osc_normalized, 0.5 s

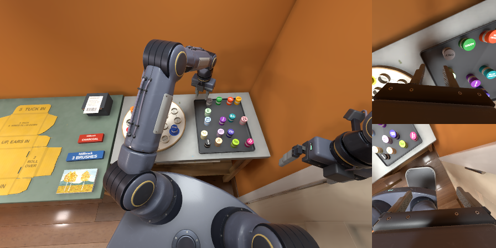R 261 -229 313, 0 0 -100, 0 -100 0, 110. L 602 164 90, -1 0 -100, -4 -100 0, 44. Base. Head 22 58. Camera 36 25 729, 49 20 -85, 38 -93 0

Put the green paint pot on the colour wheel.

[0.000, -0.003, 0.000, 0.000, 0.000, 0.000, -1.00, 0.307, -0.500, -0.084, 0.007, 0.000, -0.040, 0.21, 0.000, 0.000, 0.000, 0.000, 0.000]
